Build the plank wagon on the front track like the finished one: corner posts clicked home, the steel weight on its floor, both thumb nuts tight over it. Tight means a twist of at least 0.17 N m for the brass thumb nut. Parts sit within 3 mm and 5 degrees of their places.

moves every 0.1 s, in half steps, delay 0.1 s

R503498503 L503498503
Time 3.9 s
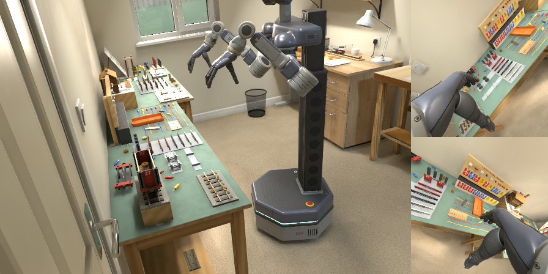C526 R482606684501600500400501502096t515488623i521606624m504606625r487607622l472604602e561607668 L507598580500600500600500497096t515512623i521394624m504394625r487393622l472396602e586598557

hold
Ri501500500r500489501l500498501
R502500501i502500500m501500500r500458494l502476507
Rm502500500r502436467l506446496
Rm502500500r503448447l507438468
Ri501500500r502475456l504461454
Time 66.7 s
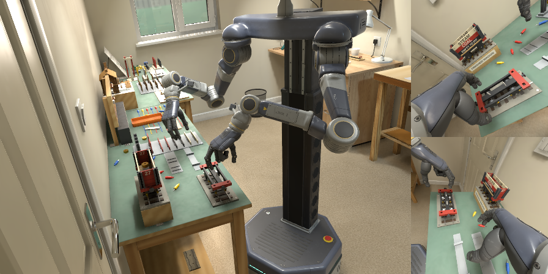C526 R458640557529595488461500408076t515501625i524593625m506592625r490540566l478539560e496631637 L500648498497600501596502529072t515497624i524410625m506410626r490460566l479461560e595619472

L582496435506502508500e616506516
L580496434505500506500e608500524
L581496432505500506500e604492529
L583498433507502506500e598486534
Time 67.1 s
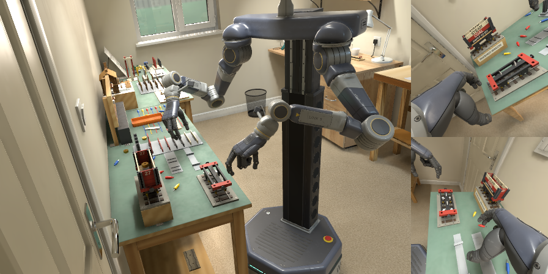C526 R458640557529595488461500408076t515501625i524593625m506592625r490540566l478539560e496631637 L517647483492600505596507529072t515497624i524410625m506410626r490460566l479461560e621621476

L583498433506502508500e591482538
L581496432506500508500
L581496432505500506500
L581496432505502506500
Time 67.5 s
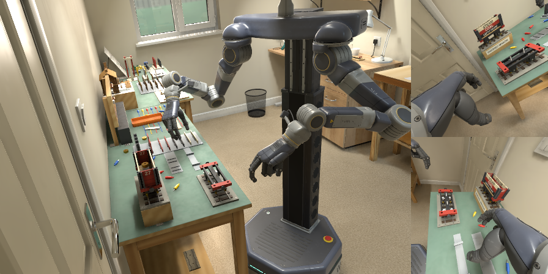C526 R458640557529595488461500408076t515501625i524593625m506592625r490540566l478539560e496631637 L534647468486598510595511528072t515497624i524410625m506410626r490460566l479461560e642617484

L581498432506502508500
L580496434506502508500
L582496437507502506500
L580496434505502506500e517490511
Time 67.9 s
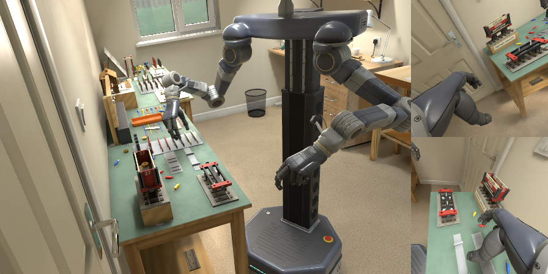C526 R458640557529595488461500408076t515501625i524593625m506592625r490540566l478539560e496631637 L552646453480597514595515528072t515497624i524410625m506410626r490460566l479461560e651615492

L580498434504502507500e513488504
L580498434506502508500e507490496
L580496436506502508500e502488488
L580496436505502506500e499484481
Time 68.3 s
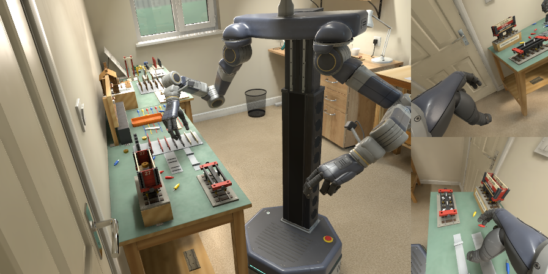C526 R458640557528595488461500408076t515501625i524593625m506592625r490540566l478539560e496631637 L569646439475595518594520528072t515497624i524410625m506410626r490460566l479461560e654614494

L575496439505500506500e495480474
L567496445505500506500e493480473
L552498457503500505500e491482474
L538498472501500502500
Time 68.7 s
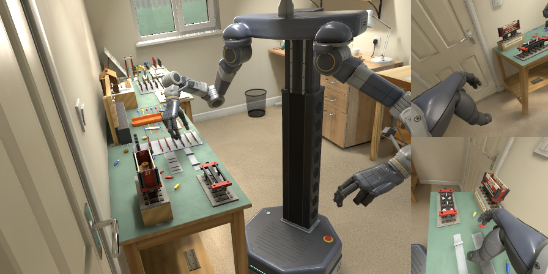C526 R458640557528595488461500408076t515501625i524593625m506592625r490540566l478539560e496631637 L585645425470593522593524528072t515497624i524410625m506410626r490460566l479461560e653610489

L521498485
L507500496500500500500
hold
hold
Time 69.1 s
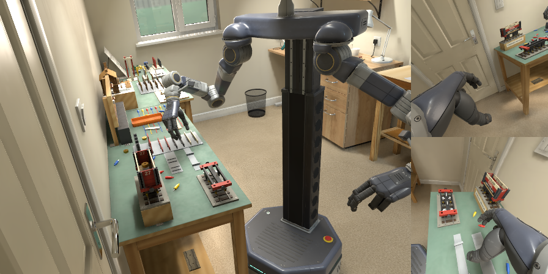C526 R459640557528595488461500408076t515501625i524593625m506592625r490540566l478539560e496631637 L591645420468592523593525528072t515497624i524410625m506410626r490460566l479461560e652608486

L501498502
hold
hold
L499498504
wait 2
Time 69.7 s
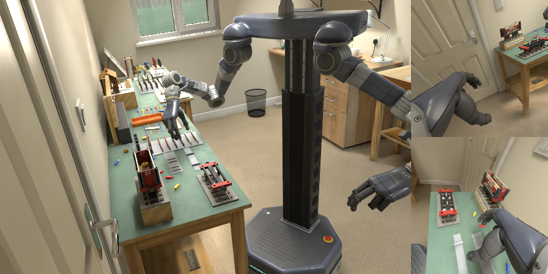C526 R458640557528595488461500408076t515501625i524593625m506592625r490540566l478539560e496631637 L590645421468592523593525528072t515497624i524410625m506410626r490460566l479461560e652608486

hold
Li500499500m500501500
Lt501503500i498495500m499513497
Lt501509500i495490500m498534482
Lt500513499i493487499m499541463
Lt500512498i494490498m501531454
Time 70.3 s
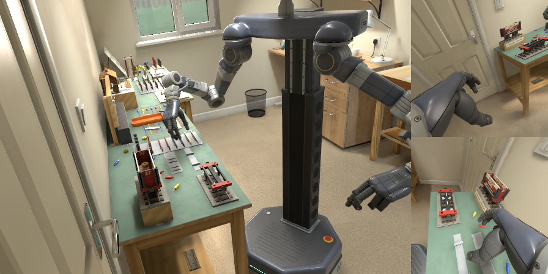C526 R458640557528595488461500408076t515501625i524593625m506592625r490540566l478539560e496631637 L590645421468592523593525528070t515503625i520402626m505434615r490460566l479461560e652608487

hold
Li498498499
Lt500501500m500501496
hold
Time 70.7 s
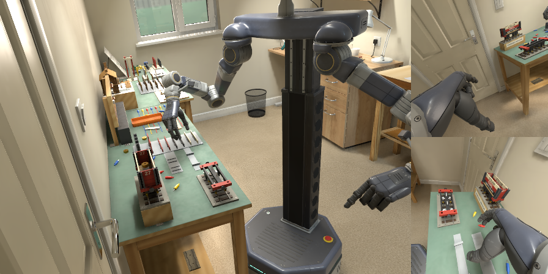C526 R458640557528595488461500408076t515501625i524593625m506592625r490540566l478539560e496631637 L590645421468592523593525528072t515512623i515394624m506456575r490460566l479461560e652608487

hold
hold
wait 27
Rt500499500i499502500m500493499
Rt500494500i496507500m499473490
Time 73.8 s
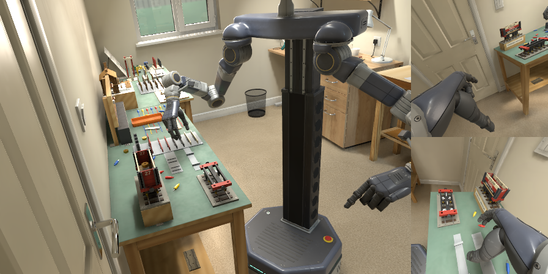C526 R458640557528595488461500408076t515501625i524593625m506592625r490540566l478539560e496631637 L590645421468592523593525528072t515512623i515394623m506456575r490460566l479461560e652608487

Rt500490499i493511499m499459471
Rt500489498i493510498m500461459
Rm501478461
hold
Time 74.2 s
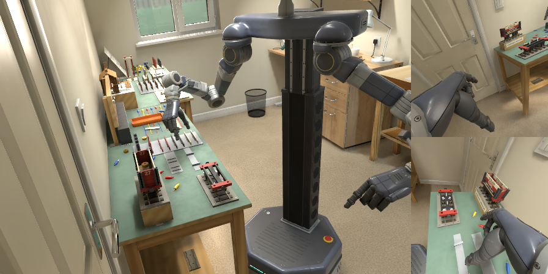C526 R458640557528595488461500408070t515491623i517604624m505547591r490540566l478539560e496631637 L590645421468592523593525528072t515512623i515394623m506456575r490460566l479461560e652608487

Rt500498500
Rm500500497
hold
hold
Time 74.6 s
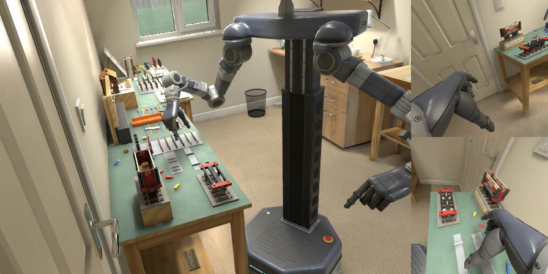C526 R458640557528595488461500408072t515487623i516605624m506544575r490540566l478539560e496631637 L590645421468592523593525528072t515512623i515394623m506456575r490460566l479461560e652608487

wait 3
B500500493
B500500481
B500500466
B499501453
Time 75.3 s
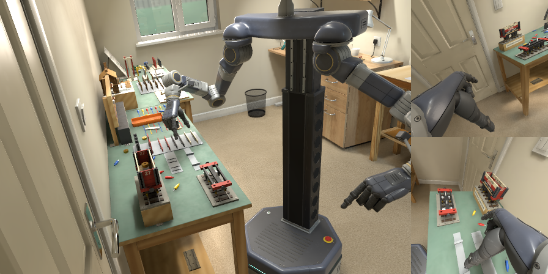C526 R458640560528595488459500409072t515488623i516605624m506544575r490540566l478539560e498631639 L587645420469592524593525526072t515512623i515394623m506457575r490460566l479461560e650608485

B499501442
B500501435
B500500430
B499500428
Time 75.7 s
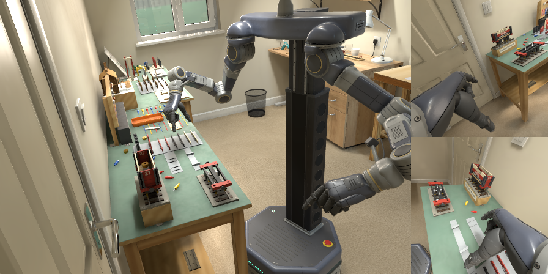C526 R457640580526595483444500417072t515488623i516605624m506544575r490540566l478539560e509631651 L560645421473592529596525510072t515512623i515394623m506457575r490460566l479461560e633608474

B499501430
B500501435
B500500442
B499500452
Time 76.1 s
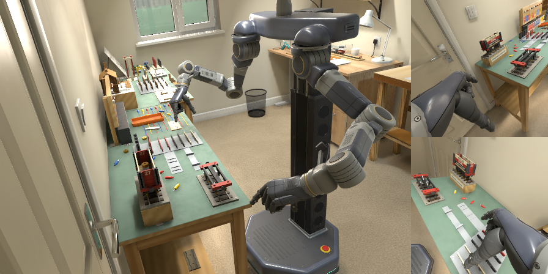C526 R460640606521595478428500431072t515488623i516605624m506544575r490540566l478539560e526631664 L527644429480592534596525489072t515512623i515394623m506457575r490460566l479461560e610608465

B499501465
L504498501500500500500 B500501479
hold
hold
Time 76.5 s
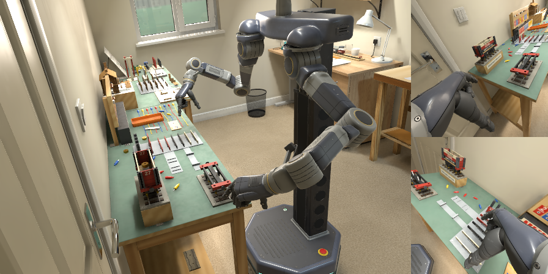C526 R464640620519595475420500440072t515488623i516605624m506544575r490540566l478539560e536631670 L510644436484592536594525478072t515512623i515394623m506457575r490460566l479461560e597608462

hold
hold
hold
hold
hold
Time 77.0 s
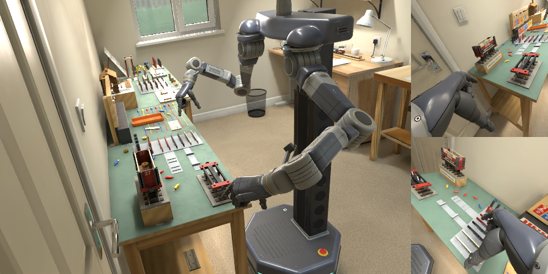C526 R463640620519595476420500440072t515488623i516605624m506544575r490540566l478539560e536631670 L510645436484592536594525478072t515512623i515394623m506457575r490460566l479461560e597608462

hold
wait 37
R501482504t500508502i500486502
R497468510502502501500t500512501i500482497
R489478524503504503500t500511501i500484495
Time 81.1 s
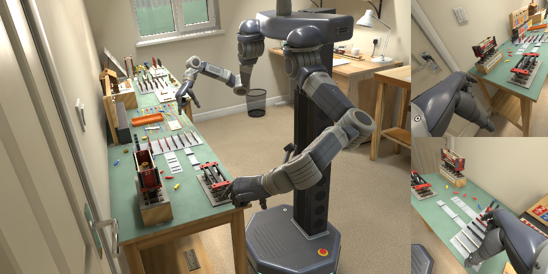C526 R463637620519595476420500440064t515491624i515598625m506544575r490540566l478539560e535630670 L510645436484592536594525478072t515512623i515394623m506457575r490460566l479461560e597608462

R480496538505508504500t500510499i500494496
R471518556507512504500t500509493i500498496
R464538573511514505500t500505496
R459546580513516506500t500504495i499500500e513498504
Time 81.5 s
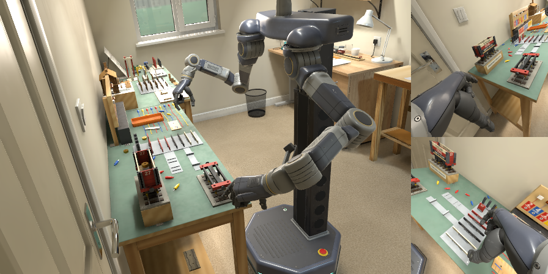C526 R458638630514597479416501446043t516506622i516586619m506544575r490540566l478539560e534628673 L510645436484592536594525478072t515512623i515394623m506457575r490460566l479461560e597608462

R457548581513516506500t500506500i500494499m500500499r500500499l500500499e510496507
R456548583512516508500t500501497i500500499r500500501l501500500e507498504
R457548581512516508500t499500498
R458548579514516508500r500500501
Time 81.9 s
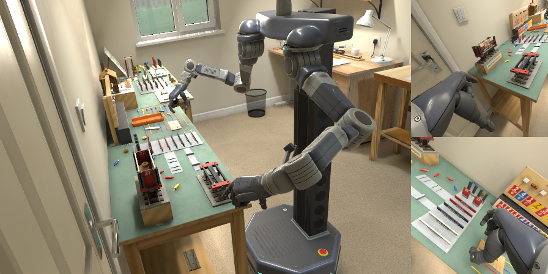C526 R448649648508599487410501456038t516510619i515583618m506544574r490540566l479539559e537628674 L510645436484592536594525478072t515512623i515394623m506457575r490460566l479461560e597608462

R458548579514516508500
R458548577512516508500
R462550572513516506500e489496503
R472556552509512505500e494500498
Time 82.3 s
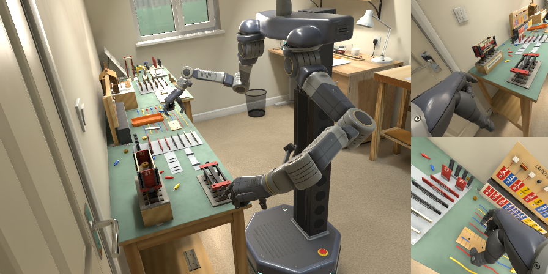C526 R438660665502600496405501467041t515509617i515585617m506544574r490540566l479539560e535628673 L510645436484592536594525478072t515512623i515394623m506457575r490460566l479461560e597608462

R483560530505506504500
R492552514
R499536504
R502518501
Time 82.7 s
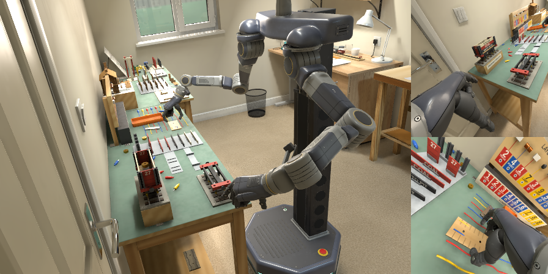C526 R434672672501600499404500471041t515508617i515585617m506544574r490540566l479539560e534629672 L510645436484592536594525478072t515512623i515394623m506457575r490460566l479461560e597608462

hold
hold
hold
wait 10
R502512501502502501500
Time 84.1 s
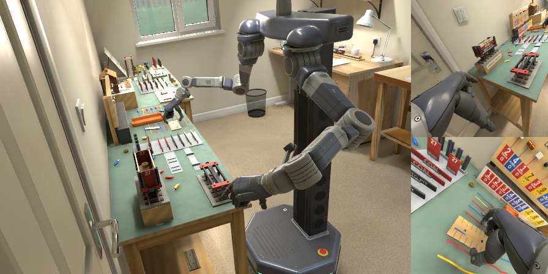C526 R434674671500600499404500471041t515508617i515585617m506544574r490540566l479539560e534630671 L510645436484592536594525478072t515512623i515394623m506457575r490460566l479461560e597608462

R502524499
R502526499
R500520500
R502512501
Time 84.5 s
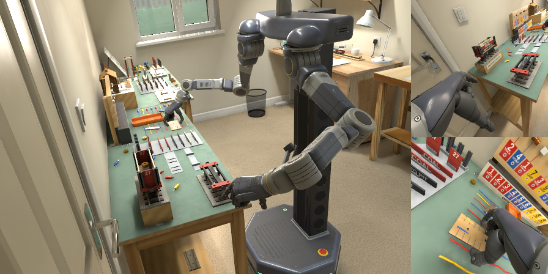C526 R434678671500600500404500472041t515508617i515585617m506544574r490540566l479539560e535631670 L510645436484592536594525478072t515512623i515394623m506457575r490460566l479461560e597608462

hold
Rt501500500
hold
hold
hold
hold
Rt501499500
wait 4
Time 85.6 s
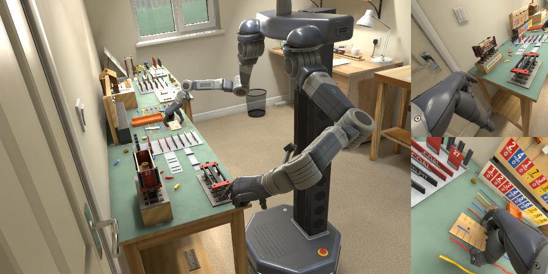C526 R434679671500600501404500472041t515509617i515585617m506544574r490540566l479539560e535631669 L510645436484592536594525478072t515512623i515394623m506457575r490460566l479461560e596608462

hold
R502504501t501500499i500498498
R502506501t501505493i500495493
R501508498t500505493i500495493
R501506498t500505493i500496493
R502502501t499500500i500499499
R501502502t500502502i500498501r500500499l500500499
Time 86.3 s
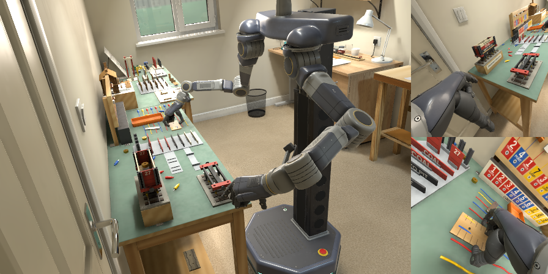C526 R434680671500600500404500472034t515513610i515580610m506544574r490540566l479539560e535632669 L510645436484592536594525478072t515512623i515394623m506457575r490460566l479461560e596608462

Rt500503502i500496502m500500497r500500497l500500498
Rl500500497
Rt501505499i501496499m500500497r500500497
Rm500500497r500500497l500501498
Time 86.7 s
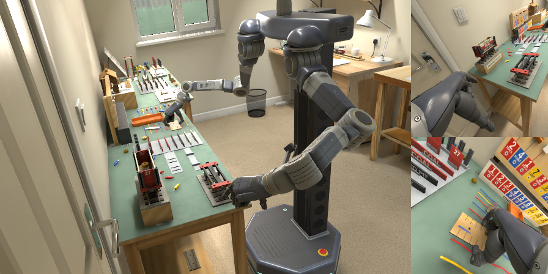C526 R434680671500600500404500472033t515513611i515579611m506544572r490540564l479539558e535632669 L510645436484592536594525478072t515512623i515394623m506457575r490460566l479461560e597608462

R502496501m500500497l500501498
R502484501i500496499r500501498
R502472501
R504462499t500505499i500495499m500500498r500501498l500501498e502490513
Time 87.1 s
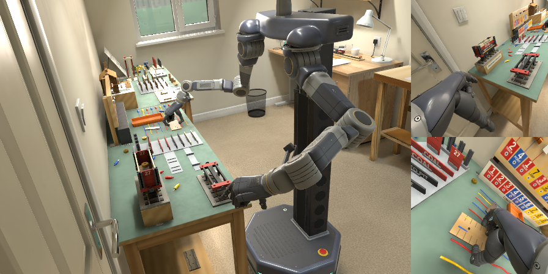C526 R434679671500600500404500472032t516514611i516579610m506544568r490540561l479540555e535631669 L510645436484592536594525478072t515512623i515394623m506457575r490460566l479461560e596608462

R509454484e507494511
R515452463t500506499i501494499m500500497r500501497l500501498e510502501
R523464436e515514484
R530478415t500507499i501493499m500501497r500501498l500501498e520524468
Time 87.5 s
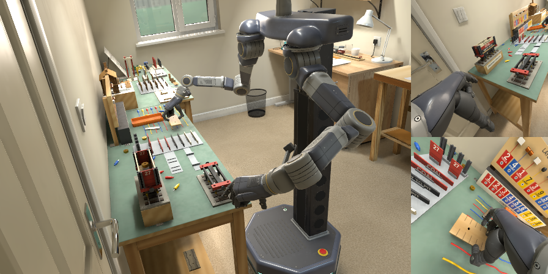C526 R436669667500600500404500472032t516514611i515579610m506544566r490541559l478541553e536631671 L510645436484592536594525478072t515512623i515394623m506457575r490460566l479461560e597608462

R534484402e522528461
R535486398r500501498e518528460
R537486398e515526457
R536486400e511524455
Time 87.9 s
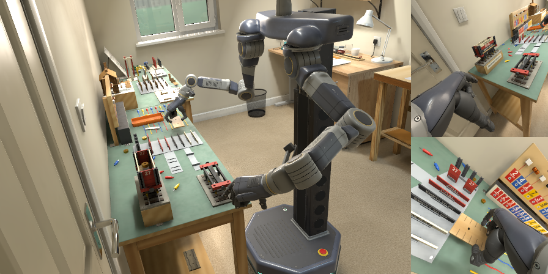C526 R443665646500600501404500472033t516514611i516579611m506545563r490542557l478542552e541636662 L510645436484592536594525478072t515512623i515394623m506457575r490460566l479461560e597608462

R534486400e509522455
R535486398e506520454
R537486398e503518455
R536486400e499516460
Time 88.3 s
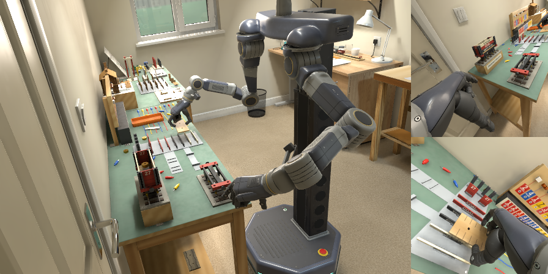C526 R450662624500600501404500472033t516514611i516579611m506545563r490543556l478542551e543642652 L510645436484592536594525478072t515512623i515394623m506457575r490460566l479461560e597608462

R536486400e494512465
R536486400498498499500e486508471
R536486400e477504480
R536486400e459500490
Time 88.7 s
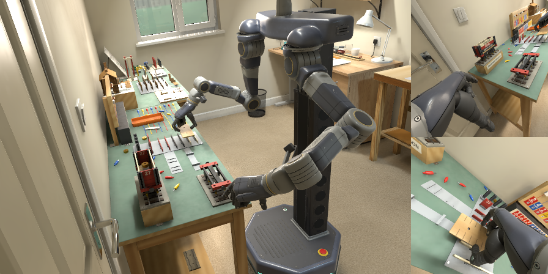C526 R458659601500600500404500472033t516514611i516579611m506545563r490543556l478542551e542644644 L510645436484592536594525478072t515512623i515394623m506457575r490460566l479461560e597608462

R536488400e440494497
R534486400e424488496
R534486400e411482484
R537486398e407478468
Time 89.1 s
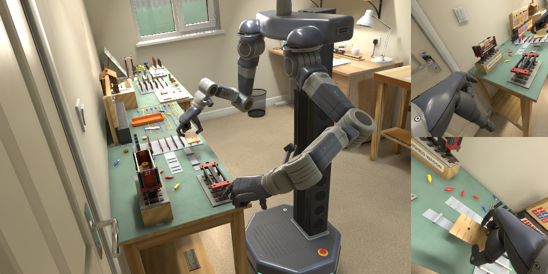C526 R465656579500600500404500472033t516514611i516579611m506545563r490543556l478542551e530643642 L510645436484592536594525478072t515512623i515394623m506457575r490460566l479461560e597608462

R537486396e410476452
R537484396e417472436
R539484397e427468424
R539486397
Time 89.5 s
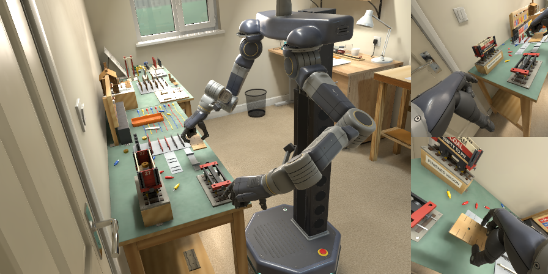C526 R472653556500600501404500472033t516514611i516579611m506545563r490543556l478542551e510638632 L510645436484592536594525478072t515512623i515394623m506457575r490460566l479461560e597608462

R539486399500498500500
R538486401
R536484400
R536484400e484456406
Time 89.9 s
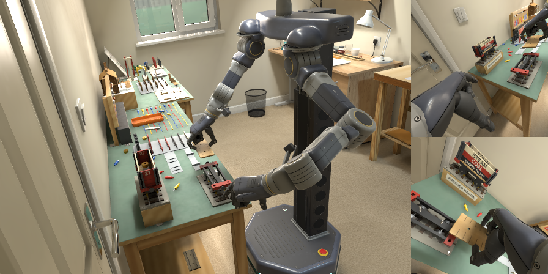C526 R480650533500600501404500472033t516514611i516579611m506545563r490543556l478542551e500630612 L510645436484592536594525478072t515512623i515394623m506457575r490460566l479461560e597608462

R534488406e493456412
R531494417
R524512440
R517530463
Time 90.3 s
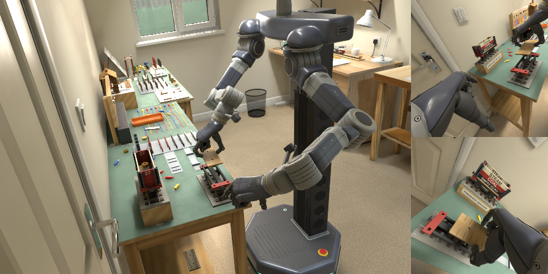C526 R487648512500600501404500471033t516514611i516579611m506545563r490543556l478542551e499622593 L510645435484592536594525478072t515512623i515394623m506457575r490460566l479461560e597608462

R507536483
R504532495498498499500
R501518502
R501506504
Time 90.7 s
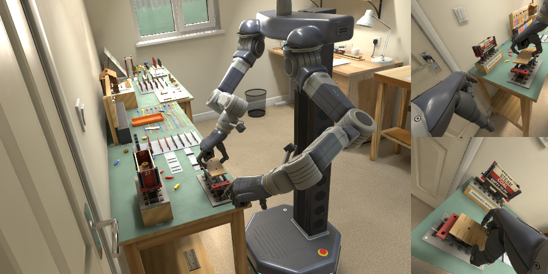C526 R489655506500600501404500471033t516514611i516579611m506545563r490543556l478542551e501622590 L510645436484592536594525478072t515512623i515394623m506457575r490460566l479461560e597608462

hold
hold
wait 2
R501498504
R499498504
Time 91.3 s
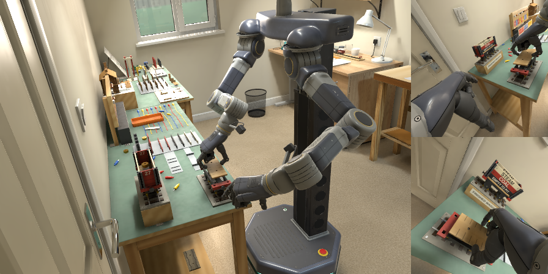C526 R489656506500600501404500471033t516514611i516579611m506545563r490543556l478542551e502622590 L510645436484592536594525478072t515512623i515394623m506457575r490460566l479461560e597608462

R499498504
hold
hold
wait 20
R501500502496500501500
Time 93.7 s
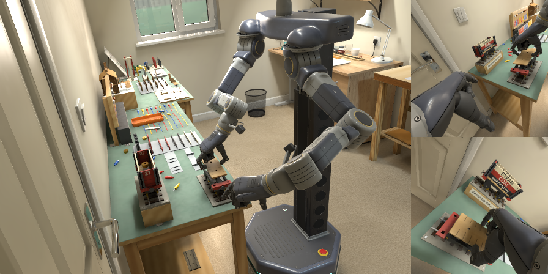C526 R489656507500600501404500471033t516514611i516579611m506545563r490543556l478542551e501623590 L510645436484592536594525478072t515512623i515394623m506457575r490460566l479461560e597608462

R503502505494500500500
R503502505492500498500
R503504505492500498500
R501512504
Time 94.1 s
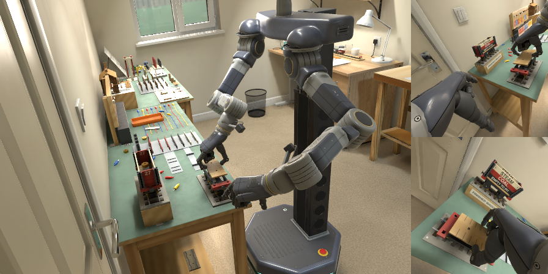C526 R489657507501600496404500471033t516514611i516579611m506545563r490543556l478542551e502624592 L510645436484592536594525478072t515512623i515394623m506457575r490460566l479461560e597608462

R501522502498500499500
R501528502
R501526502
R501514502
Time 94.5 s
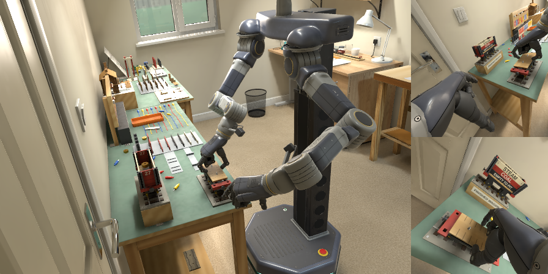C526 R489662507501600495404500471033t516514611i516579611m506545563r490543556l478542551e503626594 L510645436484592536594525478072t515512623i515394623m506457575r490460566l479461560e597608462

hold
hold
R501500502
hold
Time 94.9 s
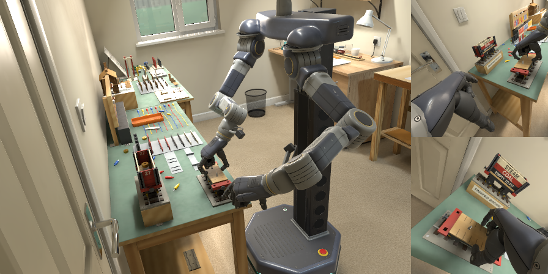C526 R489663507501600495404500471033t516514611i516579611m506545563r490543556l478542551e503627595 L510645436484592536594525478072t515512623i515394623m506457575r490460566l479461560e597608462

hold
hold
hold
hold
